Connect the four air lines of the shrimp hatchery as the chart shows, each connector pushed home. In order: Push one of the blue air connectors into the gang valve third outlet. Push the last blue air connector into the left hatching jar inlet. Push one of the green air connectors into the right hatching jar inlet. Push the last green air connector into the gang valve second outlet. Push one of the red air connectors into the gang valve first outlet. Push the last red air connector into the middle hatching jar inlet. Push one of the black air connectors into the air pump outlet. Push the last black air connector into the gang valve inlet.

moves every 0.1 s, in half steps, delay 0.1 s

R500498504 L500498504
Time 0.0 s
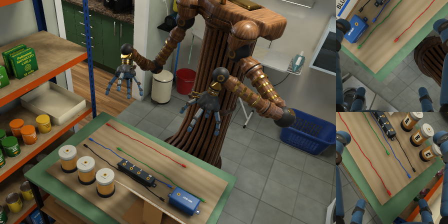C541 R463768605501565424402517513195t500390679i609500679m500609679r391500679e512787723 L571747529478597485419490557195t500610679i610500679m500390679r390500679e679724525

Li503500499r497500499
R502500502 Li513500495r487500495
Li523500489r477500489
Li529500483r471500483
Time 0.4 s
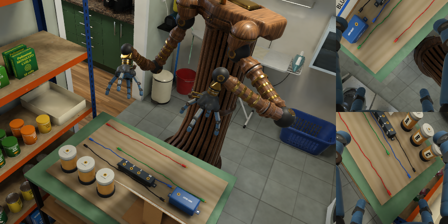C541 R463768605502565424402518513195t500390679i609500679m500609679r391500679e512787723 L571747529478597486419490557195t500610679i623500674m500390679r377500674e679724525

Li522500484r478500484
Li511500491r489500491
Li505500496r495500496
Li503500497r497500497
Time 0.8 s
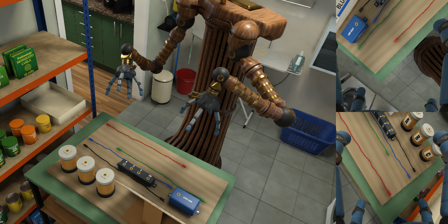C541 R463768605502565424402518513195t500390679i609500679m500609679r391500679e512787723 L571747529478597485419490557195t500610679i641500662m500390679r359500662e679724525

Li505500495m500501500r495500495
R499498506t500506500i494500500m500494500r506500500 Lt500494500i503500497m500506500r497500497e502490496
R499496506t500512500i489500500m500489500r511500500 L502496504t500488500m500512500e507480495
R501496506t500511500i489500500m500489500r511500500 L504494504t500489500m500512500e506482497
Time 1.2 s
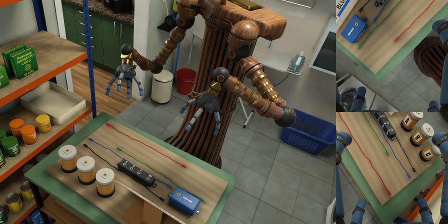C541 R463768606502565424402518513186t500397679i603500679m500603679r397500679e512787723 L571747529479597485419491557186t500603679i645500658m500397679r355500658e680722524

Rt500508500i489500500m500489500r511500500 Lt500491500m500511500e502492498
Rt500505500i489500500m500489500r511500500 Lt500494500m500511500
Rt500505500i489500500m500489500r511500500 L500498502t500495500m500511500
Rt500506500i489500500m500489500r511500500 Lt500494500m500511500
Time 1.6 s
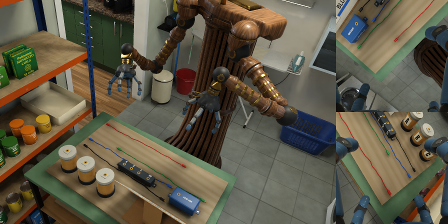C541 R463768606502565424402518513162t500407679i588500679m500588679r412500679e512787723 L572747529478597486419490557161t500592679i646500658m500412679r354500658e681721524

Rt500507500i489500500m500489500r511500500 Lt500493500m500511500
Rt500508500i489500500m500489500r511500500 Lt500492500m500511500
R501498506t500508500i489500500m500489500r511500500 L501496506t500492500m500512500
Rt500509500i489500500m500489500r511500500 Lt500492500m500512500
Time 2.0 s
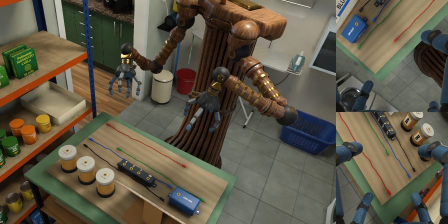C541 R463768606502565424402518513139t500417679i575500679m500575679r425500679e512787723 L572747529478597486419490557137t500583679i646500658m500426679r354500658e681721524

Rt500509500i488500500m500488500r512500500 Lt500492500m500512500
Rt500509500i488500500m500488500r512500500 Lt500492500m500512500
Rt500509500i488500500m500488500r512500500 Lt500492500m500512500
Rt500511500i487500500m500487500r513500500 Lt500491500m500512500
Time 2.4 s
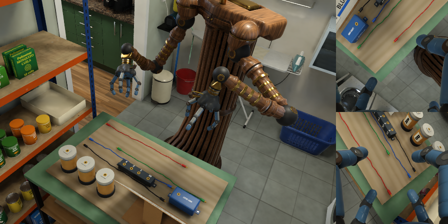C541 R463768606502565424402518513113t500429679i561500679m500561679r439500679e512787723 L572747529478597485419490557112t500572679i646500658m500441679r354500658e681721524

Rt500512500i487500500m500487500r513500500 Lt500489500m500513500 B501502501
Rt500512500i487500500m500487500r513500500 Lt500488499m500513496 B506510503
Rt500513500i487500500m500487500r513500500 L502498502t500488500m500513491 B512521507
Rt500513499i487500499m500487499r513500499 Lt500488500m500511489 B518532511
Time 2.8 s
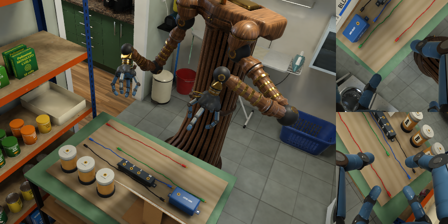C541 R464767601502565424402518512081t500444679i545500679m500545679r455500679e512787717 L573746525479596485418491557080t500558679i646500658m500457675r354500658e683721520

Rt500513499i487500499m500487499r514500499 Lt500488500m500511488 B523541514
Rt500513500i493500500m500493500r507500500 Lt500487493m500505493 B527548516
R504498498t500511500i495500500m500495500r505500500 Lt500488489m500503496 B529552518
Rt500512500i496500500m500496500r504500500 Lt500490487m500503499 B530553518
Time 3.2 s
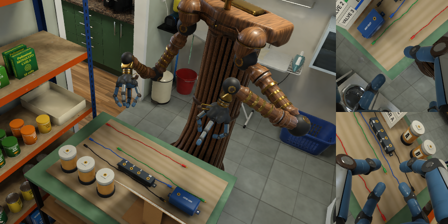C541 R472768569506565425402518507053t500461679i533500679m500533679r467500679e513787689 L584747498479597484415491552054t500540672i646500658m500467663r354500658e694721500

Rt500502499i494500498m500494498r506500498 Lt500489491m500501499 B529551517
Rt500510495i481500492m500481492r519500492 Lt500493499i498500502m500508496r502500502 B527547516
Rt500504500i499500500m500499500r500500501 Lt500504504i501500500m500502500r499500500 B523540515
Rt500507498i492500497m500492497r508500497 Lt500503500 B518532512
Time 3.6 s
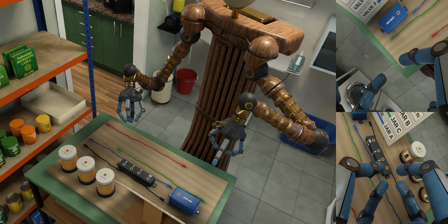C541 R481768538510566425402517502030t500471676i521500675m500521675r479500675e516787660 L597747473480597483413490548041t500533667i646500658m500472661r354500658e706721481

Rt500495503i509500504m500509504r491500504 Lt500499496 B512522507
Rt500498502 Lt500495496 B506511503
Rt500499502m500507503 Lt500497497i499500500m500505497r501500500
Rr497500501 Lt500502500i501500499m500499500r499500499
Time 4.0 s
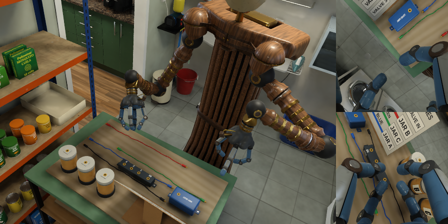C541 R484768530511566425402517501040t500469679i529500678m500529678r471500679e518788652 L601747467480597483412490547039t500531663i644500659m500472662r356500659e709721475

Lt500499500i503500497r497500497
Li503500497r497500497
Li504500497r496500497
hold
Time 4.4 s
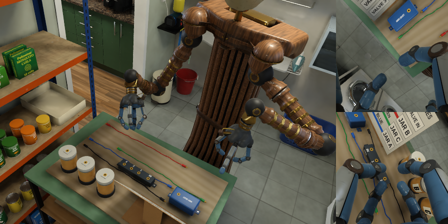C541 R483768530511565425402518501039t500470679i530500679m500529679r470500679e517787652 L600747467480597483412490547040t500530663i644500660m500470663r356500660e709721476

Li502500498r498500498
Li501500499r499500499
hold
hold
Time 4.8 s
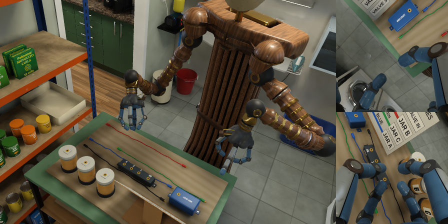C541 R483768530511565425402518501039t500470679i530500679m500529679r470500679e517787652 L601747467480597483412490547040t500530663i646500657m500470663r354500657e709721476

R500506502e496504500 L500504502e498506498
R502520502e496518500 L502520502e498520498
R502534502e498534500 L502536502e498536500
R500546502e504542498 L500544504e498546500
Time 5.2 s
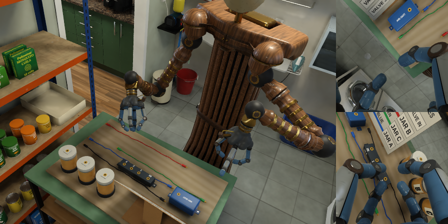C541 R484772530511565425402518501039t500470679i530500679m500529679r470500679e518792652 L601752467480597483412490547040t500530663i646500657m500470663r354500657e710725476

R500550504e508544497 L500546504e498548502
R500544504e504542498 L500544504e498546500
R500536504e494538499 L500538504e496540498
R502532504e490536501 L500532504e496536496
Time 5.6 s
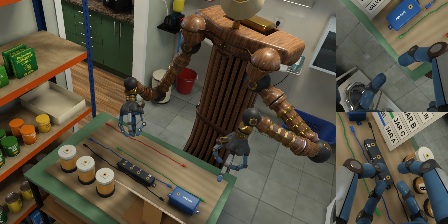C541 R483783530511565425402518501039t500470679i530500679m500529679r470500679e519801652 L601762467480597483412490547040t500530663i646500657m500470663r354500657e710735476

R502524504e482530502 L500522504e497526492
hold
hold
hold
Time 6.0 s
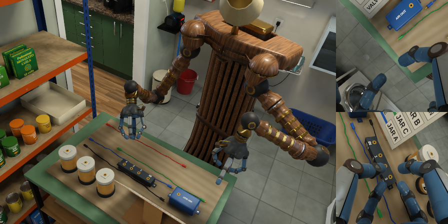C541 R483786530511565425402518501039t500470679i530500679m500529679r470500679e517805652 L600764467480597483412490547040t500530663i646500657m500470663r354500657e709738475

hold
R500500502
R500498502500498502500t500496500i504500500m500504500r496500500 L496502504500504498500t500496500m500504500
R506490501497488506500t500492500i508500500m500509500r492500500 L481512508498514496500t500495500m500505500e492472481
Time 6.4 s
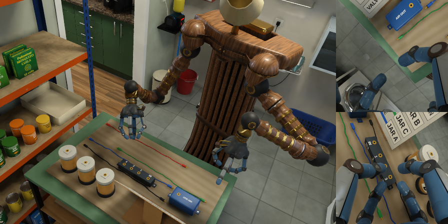C541 R484785530511565425401517500041t500469679i531500679m500530679r469500679e517805652 L600765467481597483413491548038t500529663i646500657m500471663r354500657e709738475

R512482499493480507500 L468522515497524494500t500495500m500505500e483452470
R514478499493474509500 L460528518497532492500t500497499i499500501m500504498r501500501e467468466
R516478500493472511500 L458528518497534492500t500499500i501500500m500501500r499500500
R516476500491472513500 L458528518499534492500t500498498i499500501m500504498r501500501
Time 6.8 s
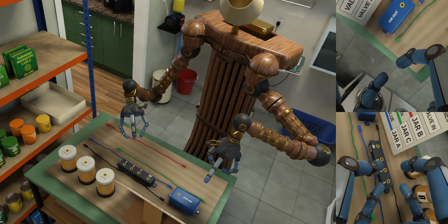C541 R487781529520563425402509482056t500463679i537500679m500538679r463500679e511802654 L592771470484598485425497566028t500524662i646500657m500476662r354500657e703732468

R518476498489472513500 L458530518499536492500t500494496i495500504m500510494r505500504
R518476498489474511500 L458530518499536492500t500501501i500500499m500499501r500500499
R516476500489474511500 L458530518499534492500t500502502i504500496m500497503r496500496
R516476500487474513500 L456528518499534492500i503500497m500495504r497500497e443496472
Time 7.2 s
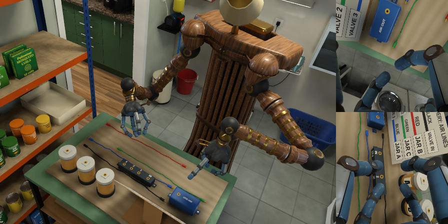C541 R491776528530560425408497461056t500463679i538500679m500538679r462500679e505799654 L582778473487599489446502584025t500523662i641500662m500478662r360500662e691732462

R516476500487474511500 L456528518499534494500i503500497r497500497e444492474
R516476500487474511500 L458530518499534494500
R516476498485474510500 L458530518499536494500i507500494r493500494
R518476498485474510500 L458530518501536494500
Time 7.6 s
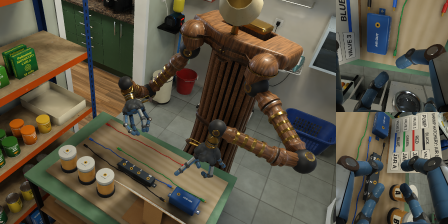C541 R495770528540555426418484445056t500463679i538500679m500538679r462500679e500797654 L572786476490599491472506596027t500523663i640500663m500477663r360500663e679731456

R518476498485476512500e478484500 L458528516501534494500i508500493r492500493
R516476498483476512500 L458528516501534494500i503500497r496500496
R516476500483476510500 L458528518501534494500r499500498
R518476498483476510500 L458530518501536494500e441498488
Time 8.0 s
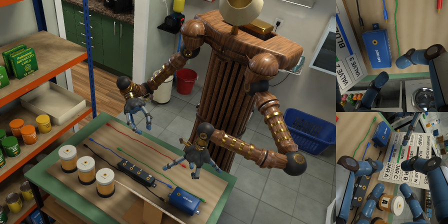C541 R499765527549550428432470433056t500463679i538500679m500538679r462500679e496794653 L563793479494600495499505600027t500523663i645500658m500477663r355500658e666731453

R518476498481476510500 L458530516502536496500e447498490
R518476498481478510500 L458530516502534496500r499500500e448502493
R518476498481478510500 L460530516502534496500r500500501e444504496
R518476498481478510500 L460530516502536496500r500500501
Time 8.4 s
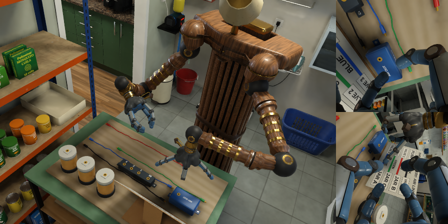C541 R503760526557544431448455428056t500463679i538500679m500538679r462500679e493792651 L553800482498600498527503596027t500523663i646500658m500477663r353500657e654731451

R516476498479478510500 L462536516502534496500
R518476498479478510500 L466544515502528496500
R518478498479480508500 L475548511502520498500r499500499
R516480498481482508500 L485552506500510500500e485542512
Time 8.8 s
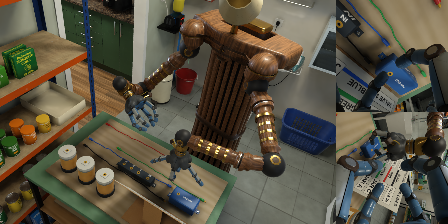C541 R507755525565538435464440429056t500463679i538500679m500538679r462500679e491791648 L546810485501600500547499588027t500523663i646500658m500477663r356500659e644734451

R514484497485486506500 L494546503
R508490499492494503500 L500524502
R504496502
hold
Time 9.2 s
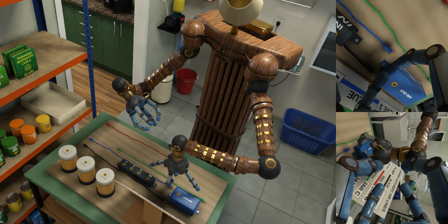C541 R509752524568536436470434431056t500463679i538500679m500538679r462500679e491790647 L545816485501600500548500588027t500523663i646500658m500477663r356500659e643739453

hold
hold
hold
R504500500 L502500500
R504500498
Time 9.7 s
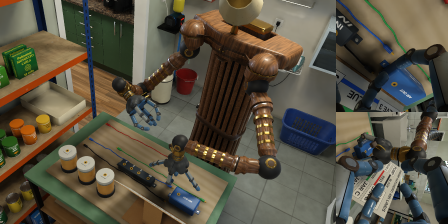C541 R509752524568535436470434431056t500463679i538500679m500538679r462500679e491790647 L545816485500600500548500588027t500523663i646500658m500477663r356500659e643739453

L502498500
R502498502
hold
L502500502
L500516502
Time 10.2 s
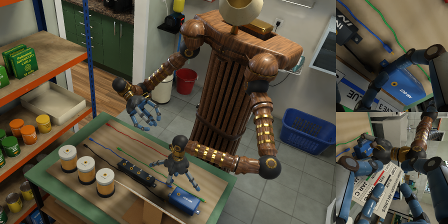C541 R509752524568535436470434431056t500463679i538500679m500538679r462500679e491790647 L545816485500600500548500588027t500523663i646500658m500477663r356500659e643739453

L498540504
L498548504
L500546504
L502542502500500502500e499518508
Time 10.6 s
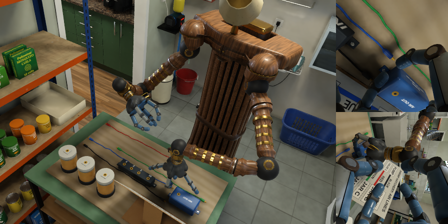C541 R509752524568536436470434431056t500463679i538500679m500538679r462500679e491790647 L544826485501600500548500588027t500523663i646500658m500477663r356500659e643745455

L502542502e499516506
L502540502
L502538502
L500530502
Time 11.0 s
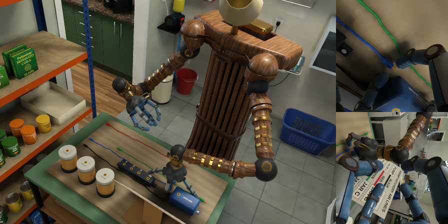C541 R509752524568536436470434431056t500463679i538500679m500538679r462500679e491790647 L544836485500600500548500588027t500523663i646500658m500477663r356500659e643749457

L500518502
L502506502
Lt500501501m500504500
L500504500m500505500
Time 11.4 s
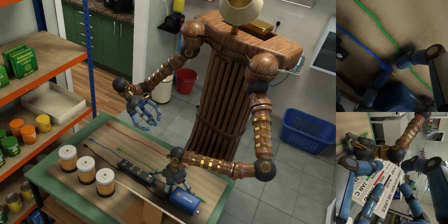C541 R509752524568535436470434431056t500463679i538500679m500538679r462500679e491790647 L544838486500600500548500587026t500523661i646500658m500477663r356500659e643750457

Lm500505500
Lt500502502m500505500
Lm500505500
Lm500505500
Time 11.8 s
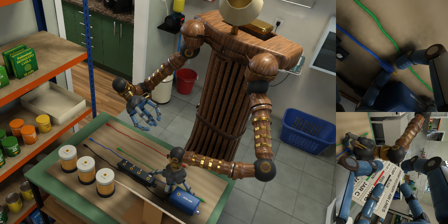C541 R509752524568535436470434431056t500463679i538500679m500538679r462500679e491790647 L544838485500600500548499587020t500523661i646500658m500484663r356500659e643750457

Lm500506500
Lm500506500
Lm500506500
Lm500506500
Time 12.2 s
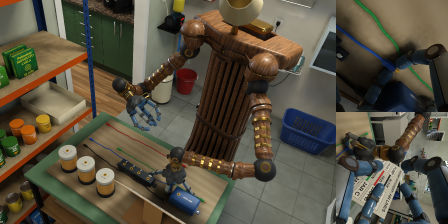C541 R509752524568535436470434431056t500463679i538500679m500538679r462500679e491790647 L544838485500600500548499587013t500523661i646500658m500490664r356500659e643750457

Lm500507501
Lm500502499
L502504502t500498500i498500502m500505495r500500499
Lt500494497i492500506m500509491r504500503
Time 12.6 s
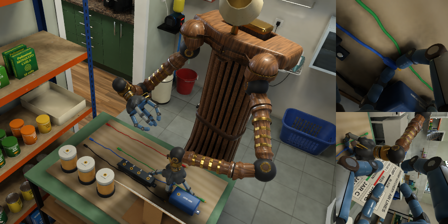C541 R509752524568535436470434431056t500463679i538500679m500538679r462500679e491790647 L544838485500600500548500587010t500524661i645500658m500494663r356500660e643750457

Lt500493497m500512490r507500506
Li492500506r507500505
Li492500506r506500505
Lr507500505
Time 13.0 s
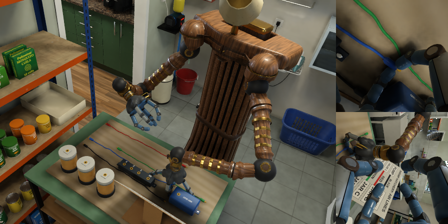C541 R509752524568535436470434431056t500463679i538500679m500538679r462500679e491790647 L544838485500600500548500587007t500522661i642500660m500495662r363500665e643750457

Lr508500506
L502500500
L502494500
L502484500
